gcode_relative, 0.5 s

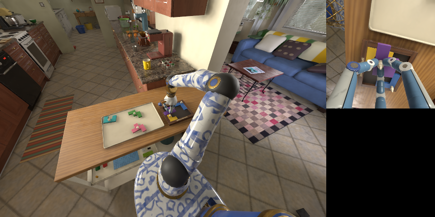R 404 -268 101, 0 1 -100, 86 -50 -1, 12, tips 0 -14 146, 12 7 146, -12 7 146. Base. Camera 3 103 713, 54 -41 -74, -61 -80 0

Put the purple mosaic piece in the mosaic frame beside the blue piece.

G91 G1 X-14.9 Y-61.8 Z-2.0 A-0.3 B-0.1 C-49.2 S0.0
